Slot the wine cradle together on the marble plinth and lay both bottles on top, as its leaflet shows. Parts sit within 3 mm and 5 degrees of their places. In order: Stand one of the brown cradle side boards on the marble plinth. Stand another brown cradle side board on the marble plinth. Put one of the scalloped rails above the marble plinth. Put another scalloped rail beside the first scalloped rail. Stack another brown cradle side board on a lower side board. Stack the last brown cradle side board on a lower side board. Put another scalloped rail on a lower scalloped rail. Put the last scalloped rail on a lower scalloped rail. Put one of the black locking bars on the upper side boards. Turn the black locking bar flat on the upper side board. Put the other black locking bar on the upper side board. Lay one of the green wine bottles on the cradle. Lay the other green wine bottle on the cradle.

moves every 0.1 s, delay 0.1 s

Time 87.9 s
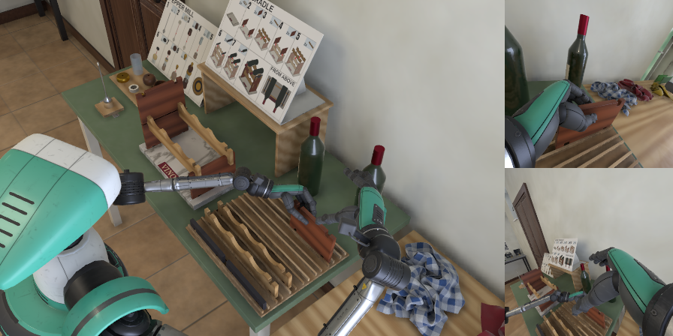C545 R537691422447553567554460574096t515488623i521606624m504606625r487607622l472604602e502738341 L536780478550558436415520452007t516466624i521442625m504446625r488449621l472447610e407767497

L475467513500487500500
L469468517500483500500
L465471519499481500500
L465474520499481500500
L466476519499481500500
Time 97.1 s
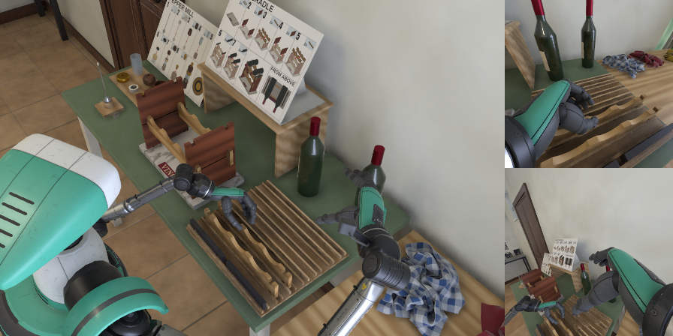C545 R537691422448553567554460574096t515488623i521606624m504606625r487607622l472604602e502738341 L491784478538577449414509450025t515473624i521434626m504433625r487433621l472430610e376790485

L501505500501500499500
L502513501501500498500t500498500i500501500r500501500l500502500
L502522501m500501500
L500526501t500498500i500502500m500502500r500502500l500502500
L500522500t500495499i500503499m500501500
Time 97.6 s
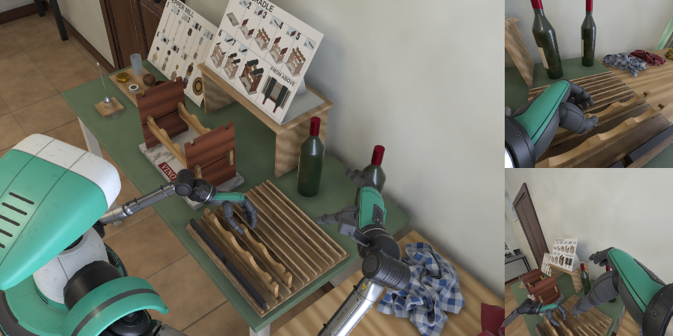C545 R537691422448553567554460574096t515488623i521606624m504606625r487607622l472604602e502738341 L492791478539577449414511450023t515472624i521434626m504434625r487433621l472432610e374791483

L500515500t500499500i500501500m500501500
L500507500m500501500
hold
hold
Lt500498500i500503500m500503500r500503500l500504500
Lt500495500i500506500m500505500r500505500l500506500
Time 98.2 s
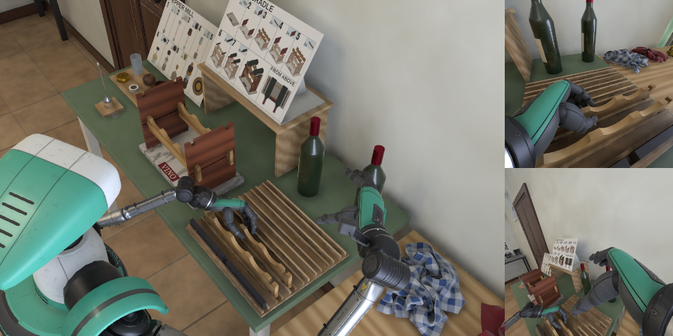C545 R537691422448553567554460574096t515488623i521606624m504606625r487607622l472604602e502738341 L492796478539577449414511450020t515470624i521436626m504436625r487435621l472433610e372792482

Lm500505500l500506500
Lt500495500i500506500m500505500r500505500l500506500
Lt500501500m500505500r500505500l500506500
Lt500501500i500501500m500505500r500505500l500506500
Lm500505500r500505500l501506499
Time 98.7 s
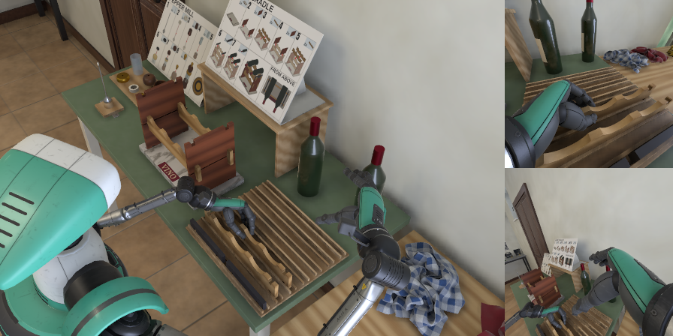C545 R537691422448553567554460574096t515488623i521606624m504606625r487607622l472604602e502738341 L492796478539577449414511450010t515467625i522441626m504443625r487442622l472442610e372792482

Lt500497499i499502499m500501499r500506500
Lt501490497i499506498m500501499r501505500
Lt501484495i499509497m501503498l500501500
Lt501481494i500511497m501505498r501503499
Li500511496
